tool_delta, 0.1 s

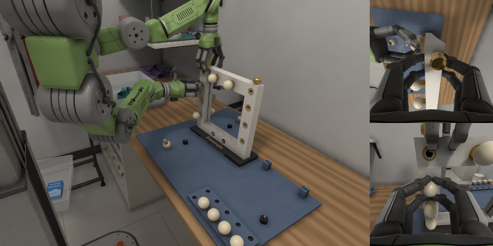R 66 361 956, 85 10 52, 52 -1 -85, 0, tips 22 -7 143, 18 9 143, -18 3 140, -18 -6 143. L 110 283 960, 6 100 4, 83 -7 55, 26, tips 19 25 145, 18 -18 143, -18 -18 142, -18 25 145. Base. Camera 1391, 1 50 87, 100 -2 0

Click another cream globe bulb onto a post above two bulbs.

R500500509500500500500t496530478i500455461m500461467r500543463 L500497513502500499486t500459476i500546469m500545469r500447464
